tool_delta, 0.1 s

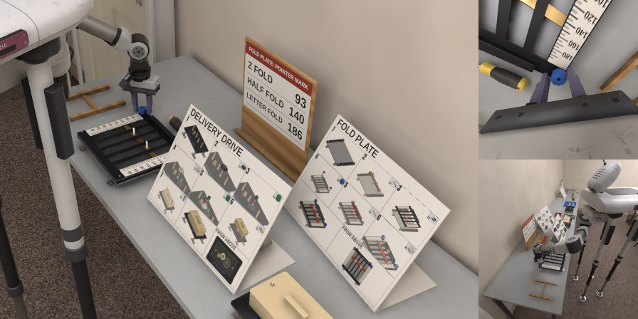R -277 1074 1682, 0 100 0, -97 0 23, 35. Base. Camera 1909, 2 60 80, 100 -3 0

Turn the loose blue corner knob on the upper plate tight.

R500500500500500442500 B500500500
